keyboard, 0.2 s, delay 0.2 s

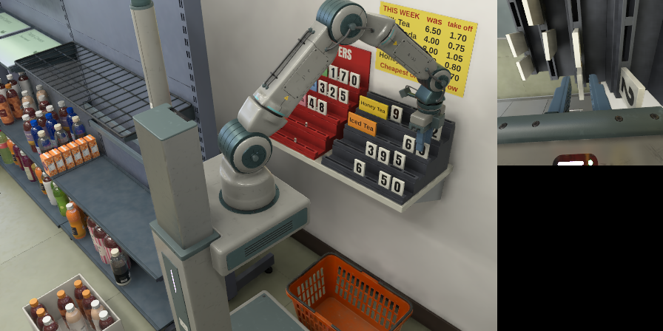R 462 871 1265, 0 100 0, 74 0 67, 25. Base. Camera 1016, -4 58 81, 100 7 0

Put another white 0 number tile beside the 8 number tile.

> x25
